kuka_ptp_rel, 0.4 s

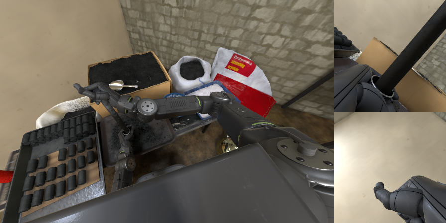R joints 55 23 -79 120 140 28 -13, 402 166 427, -12 99 6, 92 9 37, 0, tips 51 56 84, 18 35 53, 4 32 56, -8 26 53, -18 22 63. L joints -23 -1 -11 100 23 11 56, 443 94 99, 72 -68 -11, -69 -72 -6, 0, tips 14 -32 102, 18 -44 103, 3 -42 103, -10 -42 102, -23 -50 92. Torso joints 474. Base. Camera 120 -21 681, 53 -16 -84, -29 -96 0

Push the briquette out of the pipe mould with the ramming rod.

R: PTP_REL {A1 -5.78, A2 0.14, A3 1.74, A4 -2.05, A5 -7.01, A6 -3.74, A7 2.47}
R: SET_index({index_x -1.1, index_y -0.3, index_z 1.4})
R: SET_middle({middle_x 2.2, middle_y 1.4, middle_z 2.5})
L: PTP_REL {A1 1.60, A2 0.86, A3 -1.13, A4 -4.88, A5 0.22, A6 3.70, A7 0.84}
